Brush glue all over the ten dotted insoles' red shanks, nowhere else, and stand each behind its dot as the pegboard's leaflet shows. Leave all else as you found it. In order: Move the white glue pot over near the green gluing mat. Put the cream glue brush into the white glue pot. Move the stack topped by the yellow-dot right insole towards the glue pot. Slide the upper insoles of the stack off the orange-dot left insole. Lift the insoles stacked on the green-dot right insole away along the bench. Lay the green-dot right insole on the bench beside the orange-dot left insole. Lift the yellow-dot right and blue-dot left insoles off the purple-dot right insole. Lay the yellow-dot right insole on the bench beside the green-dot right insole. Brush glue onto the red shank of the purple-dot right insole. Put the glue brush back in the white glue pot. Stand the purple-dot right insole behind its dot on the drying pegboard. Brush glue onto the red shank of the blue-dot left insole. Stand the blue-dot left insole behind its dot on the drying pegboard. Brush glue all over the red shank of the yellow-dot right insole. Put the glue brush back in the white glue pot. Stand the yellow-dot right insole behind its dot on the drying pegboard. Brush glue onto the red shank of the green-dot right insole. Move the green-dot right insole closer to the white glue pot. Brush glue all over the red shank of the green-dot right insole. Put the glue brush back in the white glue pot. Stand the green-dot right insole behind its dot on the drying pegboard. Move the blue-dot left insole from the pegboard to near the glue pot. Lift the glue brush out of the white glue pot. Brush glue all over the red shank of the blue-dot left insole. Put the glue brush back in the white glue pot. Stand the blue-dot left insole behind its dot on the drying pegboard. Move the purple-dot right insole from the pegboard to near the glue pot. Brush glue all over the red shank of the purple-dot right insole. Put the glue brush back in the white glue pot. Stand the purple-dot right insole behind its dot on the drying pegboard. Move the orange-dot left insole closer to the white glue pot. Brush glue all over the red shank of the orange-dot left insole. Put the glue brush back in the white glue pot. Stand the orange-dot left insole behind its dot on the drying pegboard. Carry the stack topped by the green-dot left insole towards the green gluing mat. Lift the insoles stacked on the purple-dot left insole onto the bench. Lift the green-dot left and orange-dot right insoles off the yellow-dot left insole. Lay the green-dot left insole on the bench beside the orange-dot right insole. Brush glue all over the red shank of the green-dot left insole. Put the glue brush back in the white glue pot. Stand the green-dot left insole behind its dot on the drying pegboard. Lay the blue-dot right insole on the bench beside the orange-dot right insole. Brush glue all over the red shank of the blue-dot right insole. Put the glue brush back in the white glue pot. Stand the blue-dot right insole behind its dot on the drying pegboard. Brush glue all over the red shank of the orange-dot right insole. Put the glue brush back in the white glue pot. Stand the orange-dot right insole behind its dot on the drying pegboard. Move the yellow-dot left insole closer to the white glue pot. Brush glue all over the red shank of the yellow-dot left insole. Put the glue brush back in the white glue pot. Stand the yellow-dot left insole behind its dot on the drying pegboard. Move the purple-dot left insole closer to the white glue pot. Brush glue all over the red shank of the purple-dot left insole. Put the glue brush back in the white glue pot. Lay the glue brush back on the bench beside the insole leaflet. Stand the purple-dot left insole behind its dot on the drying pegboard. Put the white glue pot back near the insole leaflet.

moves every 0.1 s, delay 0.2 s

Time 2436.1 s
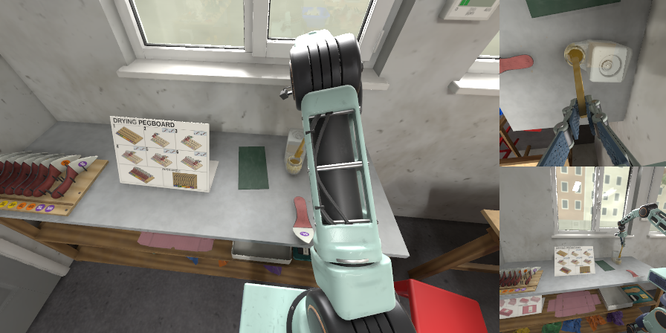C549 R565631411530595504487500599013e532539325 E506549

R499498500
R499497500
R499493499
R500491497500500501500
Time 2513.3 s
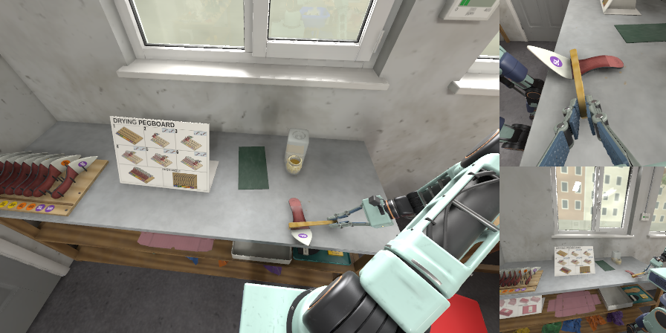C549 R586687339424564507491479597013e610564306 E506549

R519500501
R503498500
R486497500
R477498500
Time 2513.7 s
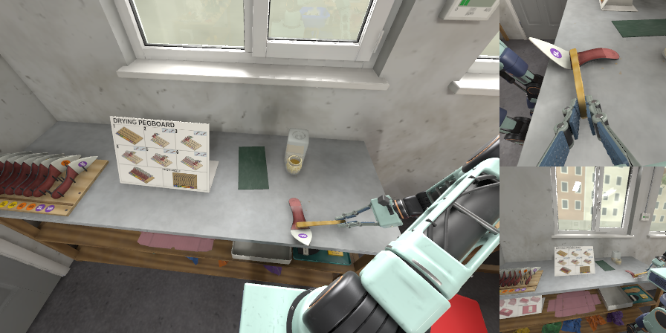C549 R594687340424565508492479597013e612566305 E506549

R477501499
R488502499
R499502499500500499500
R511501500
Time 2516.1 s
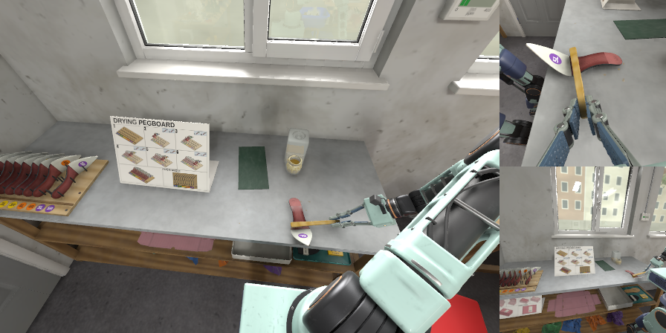C549 R586687339427568508491479597013e609561306 E506549

R518501501
R521500501
R519500501501501499500
R503498500
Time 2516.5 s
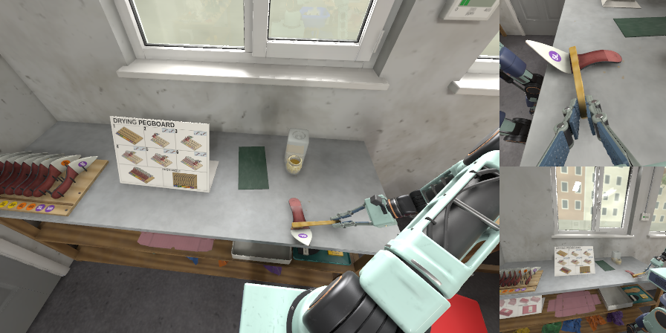C549 R588687339427568508491479597013e610562306 E506549

R486497499
R477498499
R478500499
R488502499
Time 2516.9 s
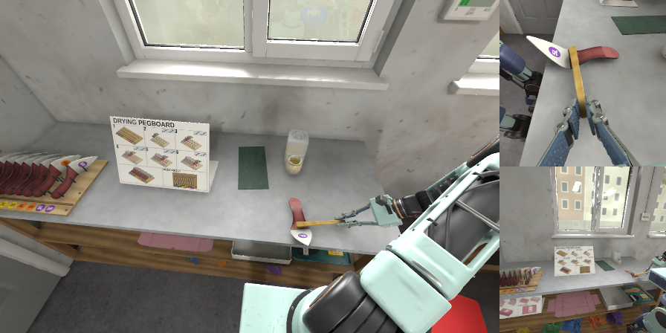C549 R591687339428569509492478597013e610561305 E506549

R499502500500500500500
R510501501
R518500501499500499500
R522500501
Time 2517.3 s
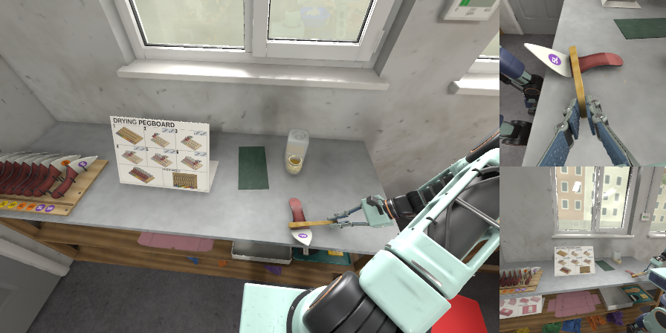C549 R585687339428569509491478597013e609559305 E506549

R520500501500500499500
R503498500
R486497499
R477498499
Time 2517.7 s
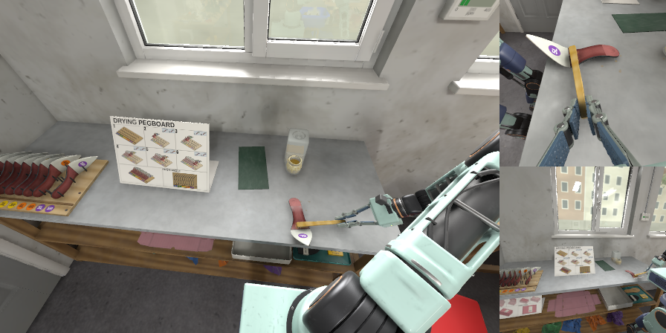C549 R594687340429570509491479597013e610562305 E506549

R478500499
R487502499
R499502500500500500500
R510501501
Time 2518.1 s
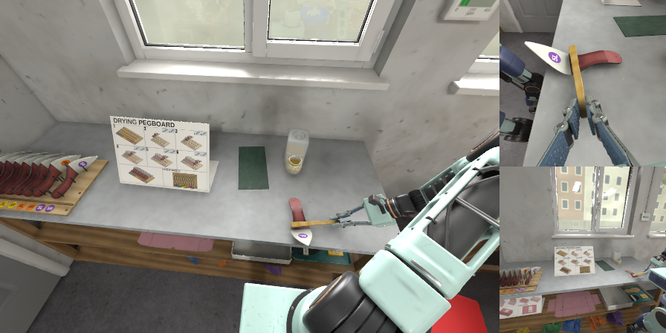C549 R586686339429570509491479597013e608558305 E506549

R518501501500500499500
R522500501
R520500501
R503498500
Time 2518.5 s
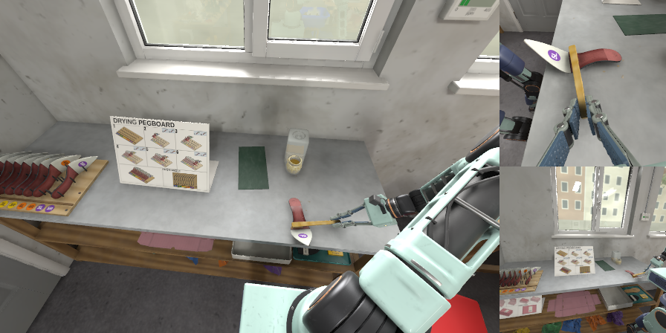C549 R589687339430571509491479597013e609559305 E506549

R486497499
R477498499
R478501498
R487502499500500500500
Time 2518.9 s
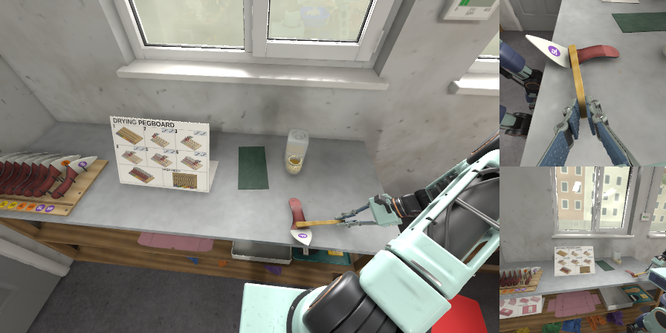C549 R591686340430571509491479597013e609559305 E506549

R499502500
R510501501500500499500
R518501501
R521500499
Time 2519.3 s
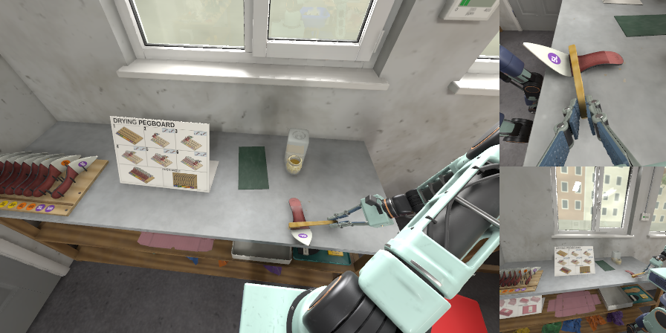C549 R586687339430571509491479597013e608558306 E506549

R520500501
R508492518501501500500
R495485533
R492488525501500499500
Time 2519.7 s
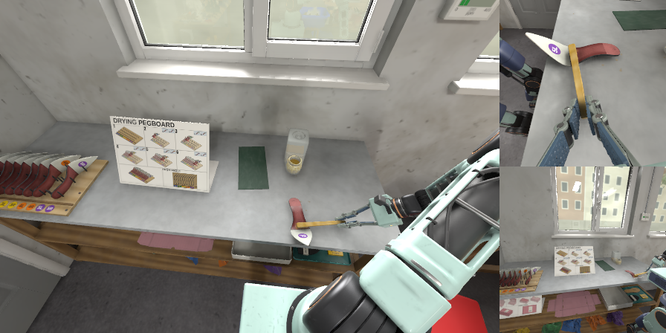C549 R594687340431572509491479597013e609560305 E506549

R496496509
hold
R501500500
hold
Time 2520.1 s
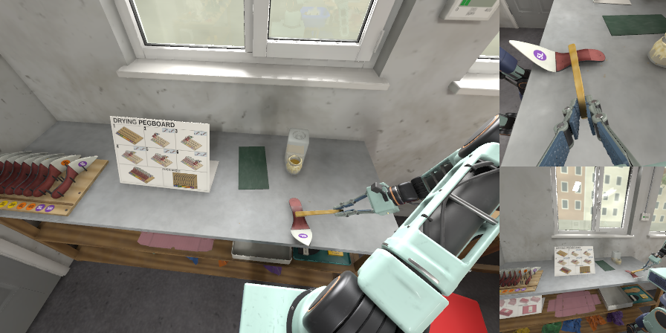C549 R592683349432572510491478597013e606558308 E506549

hold
hold
hold
R496499517484500499500
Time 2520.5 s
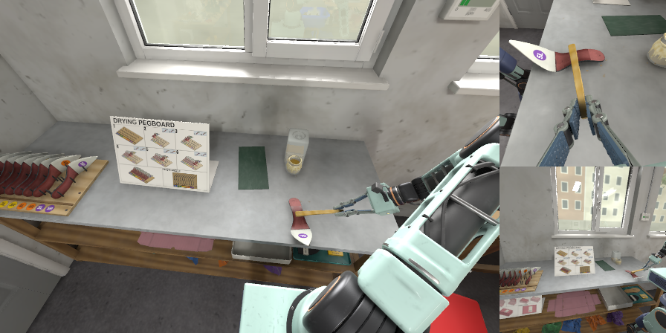C549 R592683349431572511492477597013e607558307 E506549

R492499535467500498500
R490500538466499496500
R493503522480499497500
R498503510492500498500
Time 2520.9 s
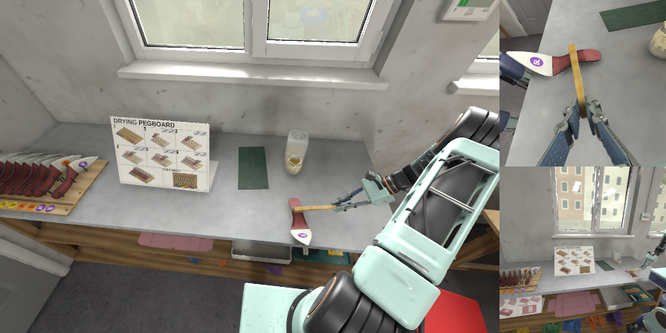C549 R591682356432573494491501600013e599564319 E506549

R500504512497501499500
R501504518498501499500
R506504520
R509504518499500499500
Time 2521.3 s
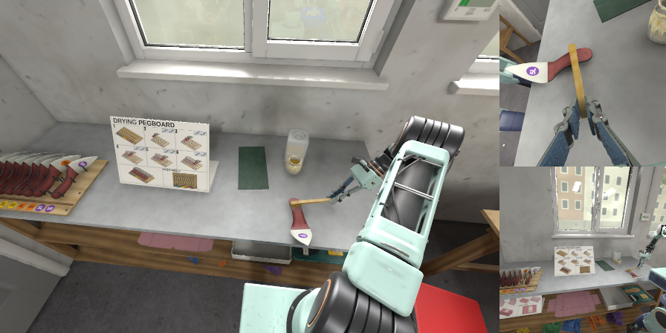C549 R589683363435573479491520597013e593575327 E506549

R507504515
R502504514
R500503514501500500500
R498500507
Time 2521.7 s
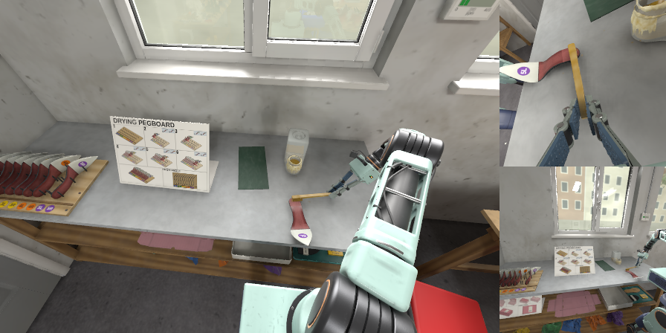C549 R592685372436573477491523597013e592585329 E506549

R496493488501500500500
R494489471502500500500
R494490461504500500500
R495495466503500500500
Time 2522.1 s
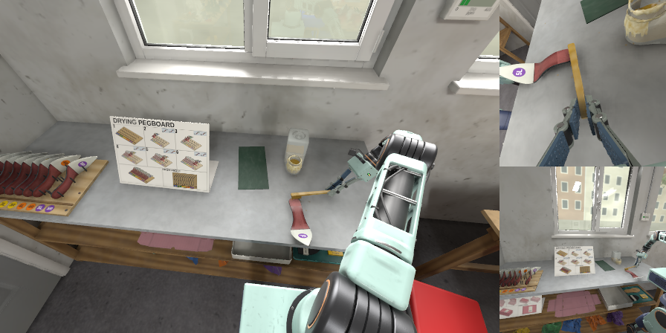C549 R591685373436573477491522597013e592585329 E506549

R498500486500500500500
R500504505497499500500
R500506516496499499500
R501505519
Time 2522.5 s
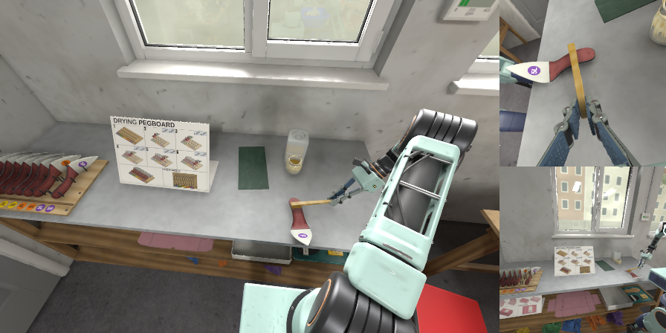C549 R589682361436575482492518598013e593569326 E506549

R506504519499500499500
R510503518
R506503516
R502503514500500499500
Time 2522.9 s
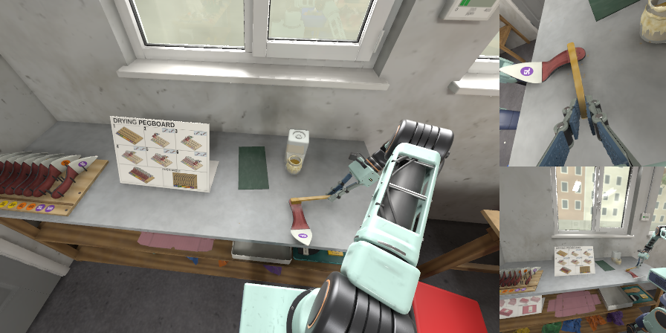C549 R590684367437574477491522597013e592579329 E506549

R500503514501500499500
R498501506
R496494488
R494488471502500500500
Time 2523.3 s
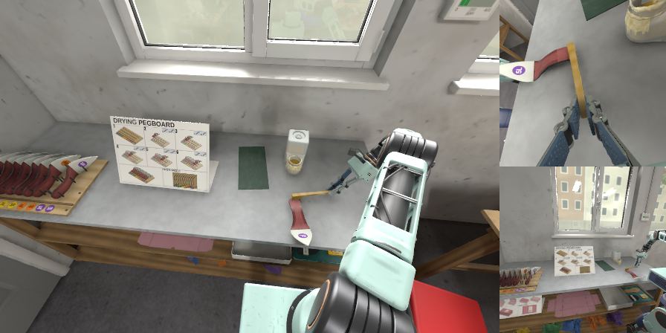C549 R592686375438575477491522597013e592587330 E506549

R494490462504500500500
R495495467503500500500
R498500486499499500500
R499504505497499500500
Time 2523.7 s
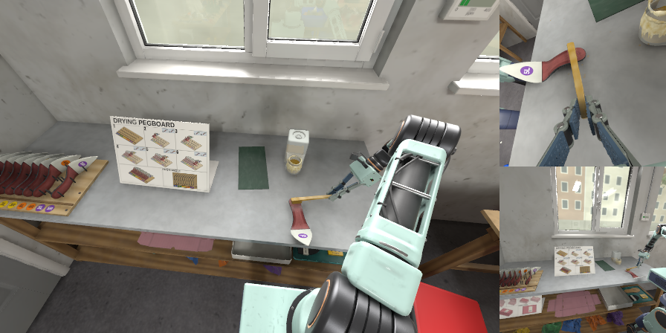C549 R590683365438576481492518598013e592571327 E506549

R499506516496499500500
R502505519497500499500
R507504519
R510503518500500499500
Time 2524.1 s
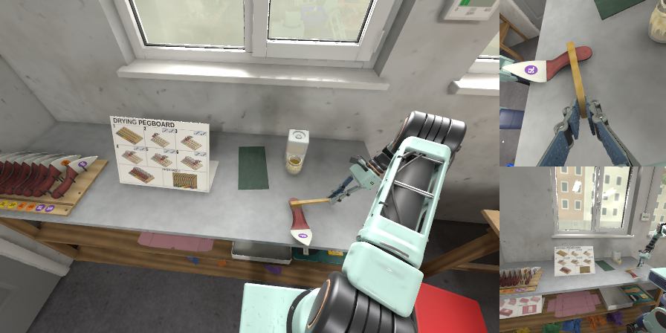C549 R589684364438575478491521597013e591573327 E506549

R507503516
R502504514
R499504513
R498500506501500500500
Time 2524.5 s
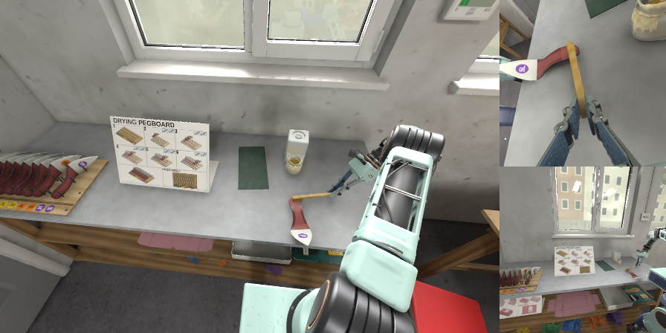C549 R592685372439576477491523597013e591582330 E506549

R496493488
R494488471502501500500
R494490461504501500500
R495495467503499500500
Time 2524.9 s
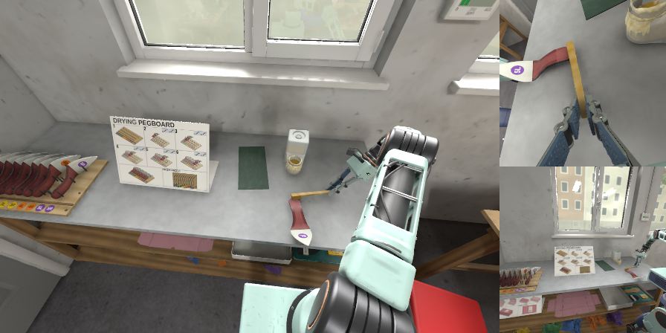C549 R591685373439576477491522597013e591582330 E506549

R498501487500499500500
R499504506497499499500
R500505516496499499500
R502505519497500499500
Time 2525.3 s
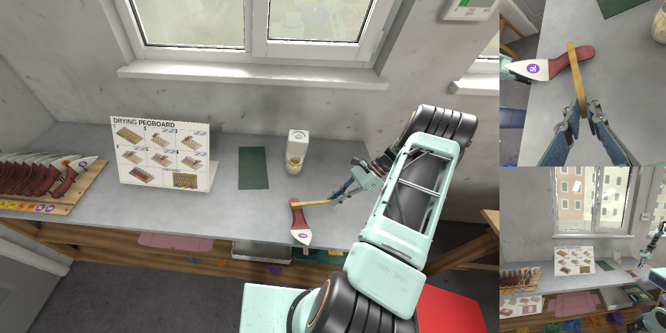C549 R589682361439577481492517598013e591567326 E506549

R507504519
R509503518
R506503515500500499500
R502504514
